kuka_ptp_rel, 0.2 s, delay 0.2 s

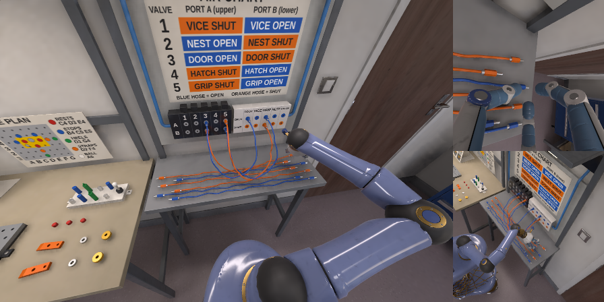R joints -91 -68 -78 114 -109 80 135, 523 -321 122, 48 -53 -70, -35 -85 40, 24, tips 0 -20 147, 17 10 147, -18 10 147. Torso joints 424. Base. Head -10 41. Camera 23 136 616, 74 -13 -66, -18 -98 0

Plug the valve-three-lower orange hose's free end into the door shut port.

PTP_REL {A1 -3.63, A2 -1.55, A3 -3.33, A4 -1.53, A5 -2.48, A6 -0.66, A7 2.74}
GRIP(24.1)
